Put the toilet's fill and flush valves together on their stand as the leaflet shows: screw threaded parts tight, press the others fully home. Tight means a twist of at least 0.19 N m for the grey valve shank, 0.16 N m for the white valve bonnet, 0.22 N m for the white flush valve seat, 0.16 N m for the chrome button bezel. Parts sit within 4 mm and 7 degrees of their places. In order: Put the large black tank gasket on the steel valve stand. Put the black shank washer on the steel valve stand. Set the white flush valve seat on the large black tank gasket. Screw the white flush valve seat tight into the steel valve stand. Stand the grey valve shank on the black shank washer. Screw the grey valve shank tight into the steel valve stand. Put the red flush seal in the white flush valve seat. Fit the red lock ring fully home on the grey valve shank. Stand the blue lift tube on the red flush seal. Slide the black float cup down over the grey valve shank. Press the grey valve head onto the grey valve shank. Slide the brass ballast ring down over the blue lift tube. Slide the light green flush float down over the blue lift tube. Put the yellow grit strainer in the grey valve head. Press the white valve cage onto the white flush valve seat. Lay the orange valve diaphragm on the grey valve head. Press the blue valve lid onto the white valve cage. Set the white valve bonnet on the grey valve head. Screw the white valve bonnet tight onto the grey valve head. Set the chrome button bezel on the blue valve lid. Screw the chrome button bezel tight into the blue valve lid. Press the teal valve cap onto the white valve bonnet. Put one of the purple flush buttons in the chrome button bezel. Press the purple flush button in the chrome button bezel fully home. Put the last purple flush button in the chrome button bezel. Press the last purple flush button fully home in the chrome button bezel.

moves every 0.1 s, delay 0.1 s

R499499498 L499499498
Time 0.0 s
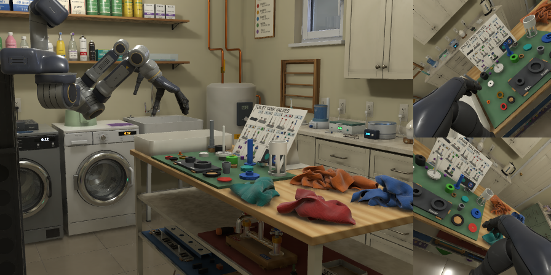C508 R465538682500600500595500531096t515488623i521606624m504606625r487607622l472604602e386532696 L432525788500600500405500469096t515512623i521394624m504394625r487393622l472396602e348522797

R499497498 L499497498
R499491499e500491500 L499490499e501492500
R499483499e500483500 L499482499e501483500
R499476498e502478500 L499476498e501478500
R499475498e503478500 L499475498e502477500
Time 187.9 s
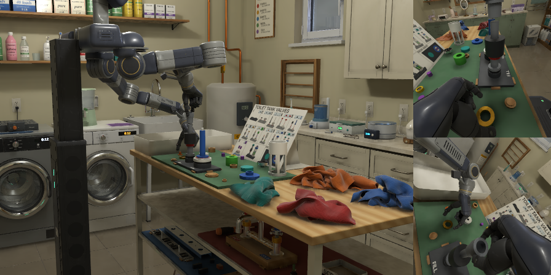C508 R482548771500600500539500592018t515525624i515570625m506545562r489542556l478542551e505485676 L473596807466586464427500568042t515492624i515414626m506457574r490460566l479461560e402528830

hold
hold
L499499499
R499502498
R500504497
R500505498t501532488
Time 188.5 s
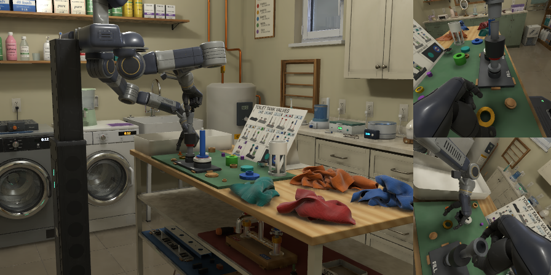C508 R482548771500600500539500592018t515525624i515570625m506545562r489542556l478542551e505485676 L473596807466587464427500568042t515492624i515414626m506457574r490460566l479461560e402528830

R499505499
R499505499
R499505498
R499504498
Rt505531488
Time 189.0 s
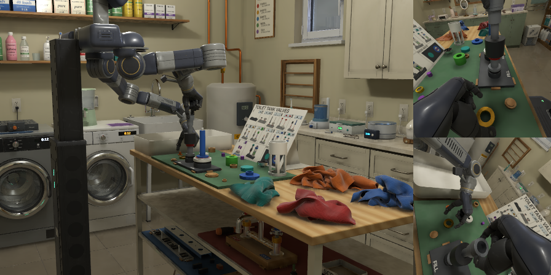C508 R482551771500600500539500592017t512525624i515570625m506545562r489542556l478542551e506487676 L473596807466587464427500568042t515492624i515414626m506457574r490460566l479461560e402528830

hold
hold
hold
Rt506532489
R500499498
hold
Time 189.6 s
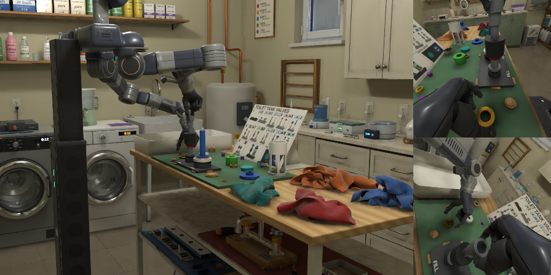C508 R482552771500600500539500592018t512525624i515570625m506545562r489542556l478542551e506488676 L473596807466586463427500568042t515492624i515414626m506457574r490460566l479461560e402528830

hold
R499500498
R499505498
R499510498
R500513498e500505503
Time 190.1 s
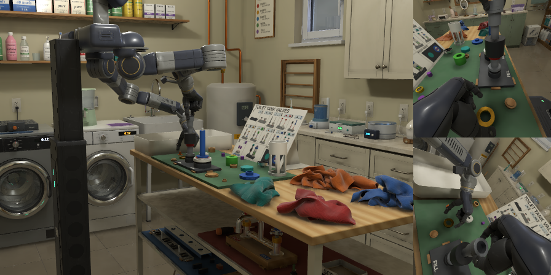C508 R482552770500600500539500592018t514525624i515570625m506545562r489542556l478542551e506488675 L473596807466587464427500568042t515492624i515414626m506457574r490460566l479461560e402528830

R500515498
R500515498
R500517497
R500516497
hold
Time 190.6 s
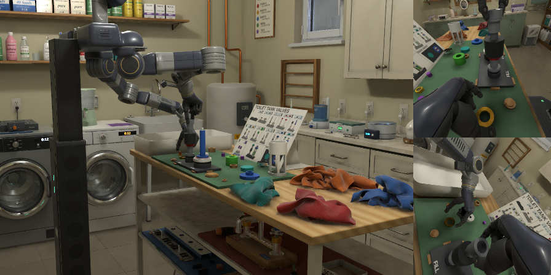C508 R482557771500600501539499592018t514525624i515569625m506545562r489542556l478542551e506491676 L472596807466587464427500568042t515492624i515414626m506457574r490460566l479461560e403528830

hold
R500505497t503525492i503476492 L500512500t500496500i500503500
R500501497t501509498i501492498 L501523500t500495500i500504500
R501500497t500499500i501500500 L501522499i500504500
R501497497t500498500i500502500 L500513498t500498500
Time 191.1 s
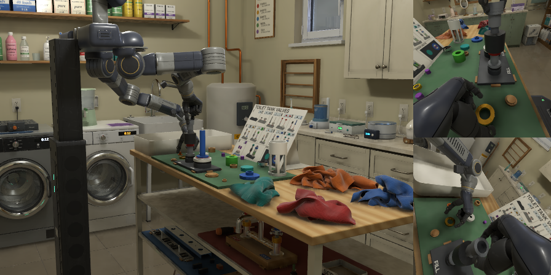C508 R481557771500600501539499592018t513524624i514570625m506545562r489542556l478542551e506491676 L473601807466586463427500568038t515490624i515416626m506457574r490460566l479461560e404531828

R500486497t500497500i500503500 L499505498t500494500i500506500m500500498r500500498l500500499
R499477498t500496500i500503500e499485498 Lt499500500i500501500m500500501r499500500l501500500
R498482499t500490500i500509500m500499505r500499502l500498503e499488499 Lt500495500i500506500m500500499r500500499l500500499
Rt501492500i500507500m500498507r500498506l500499503e499494501 Lt500490499i501510499m500500497r500500497l501500497
Rt501495500m500499508r500500505l501498505 Lt500488499i500511499
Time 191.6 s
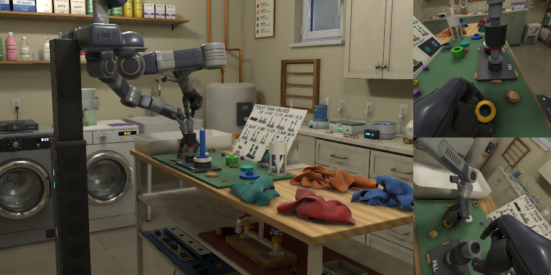C508 R482550770500600500539500592027t514518624i515575625m506545563r489542557l478542551e506486675 L473604807466587464427500569034t515487624i515420626m506457574r490460565l479461559e406532827

Rm500500506r500499503l501499502 Lt500492499i500505499m500500497r500500497
Rm500500505r500500502l501498504 Li500505499m500500497r500500497l500500498
Rr500500502 Lt499496500i500503500m500500497l500499498
Rr500500502 Lt499492499i500507499r500499498
Rr500500502l500500502 Lt500487498i501511498m500499498r500499498l500499498
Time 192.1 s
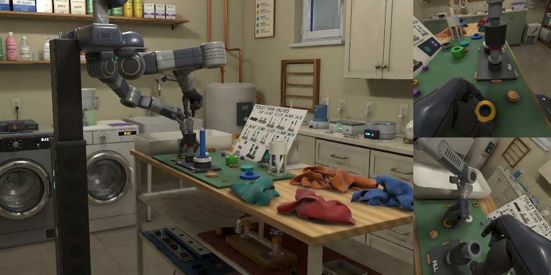C508 R482550770500600500539500592034t515513624i515580625m506543574r490541563l479539557e505486675 L473604807465587464427500569027t516483624i516425625m506457568r490460561l479461555e405532827

Rr500500502 Li501512498m500500497r500499498l500499498
Lt500486498i501512498m500500497r500499498
Rr500500501 Li501512498m500500497r500499498l500499498
Rr500499501
hold
R503493495 L499491499m500499499r499499499
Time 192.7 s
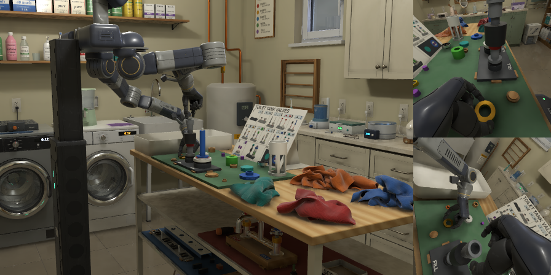C508 R482550770500600500539500592034t515513624i515580625m506543574r490540566l478539559e505486675 L473604807465587464427500569026t516482624i516426625m506456563r490458557l478459552e405532827

R510483489 L499474498e493489509
R520481481500499500500 L500458497e490482513
R529489472 L500450496e490479513
R535498466500499500500 L501448493e493479512
R537504464500498500500 L503448490e496478510
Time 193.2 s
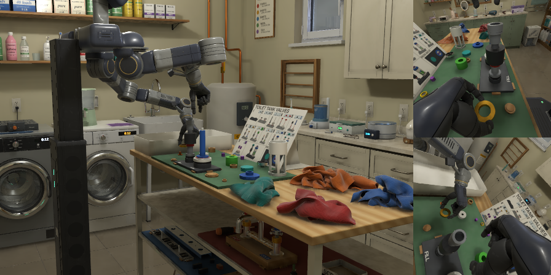C508 R492544761500600500538500592034t515513624i515580625m506543574r490540566l478539559e504482664 L473586806466587464427500568026t515481624i516426625m506455563r490457556l478458551e401526832

R537507465500498500500 L504449488e499479508
R537509466500498500500 L505450485e502478507
R536511467500498500500 L506453481e504480505
R535513467500498500500 L508455476e508481503
R535515467500498500500 L510459470e512483501
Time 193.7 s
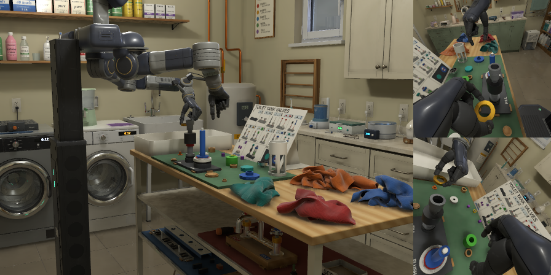C508 R512549743500600500535500594034t515513624i515580625m506543574r490540566l478539559e499487642 L476560798466587464427500568026t515481624i516426625m506455563r490457556l478458551e399514837

R535517467 L512464465e516484499
R534520468500498499500 L514471461e521487496
R532524470 L516478457e522489494
R525526475499499500500 L517486454e526493491
R516526483499499500500 L517494453e527496489
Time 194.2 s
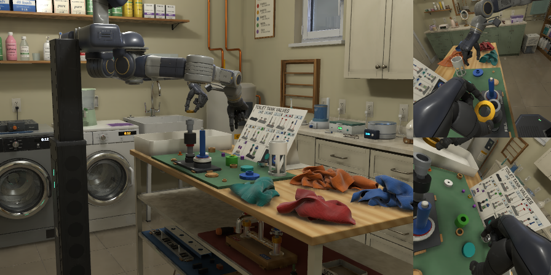C508 R531560726500600500532500595034t515513624i515580625m506543574r490540566l478539559e493498630 L484544778465587464427500568026t515481624i516426625m506455563r490457556l478458551e408506836

R508520491 L517501453e529500486
R502509497 L516507454e528504484
L516514455e527507482
L515520457e527508480
L511524465e521511482
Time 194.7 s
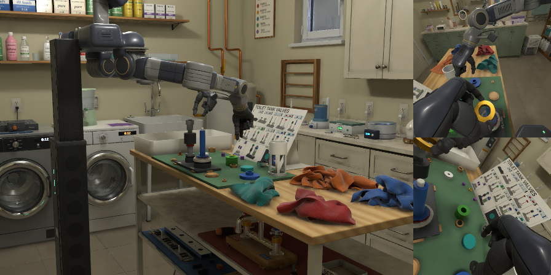C508 R534567722500600500531500595034t515513624i515580625m506543574r490540566l478539559e492504630 L494548752465586464427499569026t515481624i516426625m506455563r490457556l478458551e424506828

L507526479e512514487
L503521491e504513493
L499510498e500506498
hold
hold
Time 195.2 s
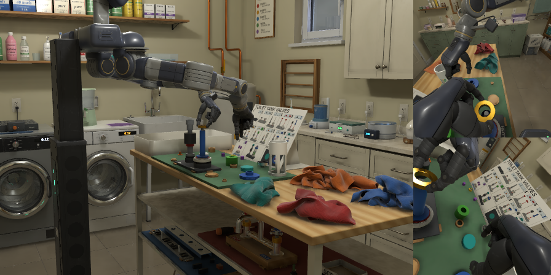C508 R535567723500600500531500595034t515513624i515580625m506543574r490540566l478539559e492504630 L497557744465586464427500568026t515481624i516426625m506455563r490457556l478458551e430511822

L499499500
hold
Lt503487498i501513498r500499499
hold
hold
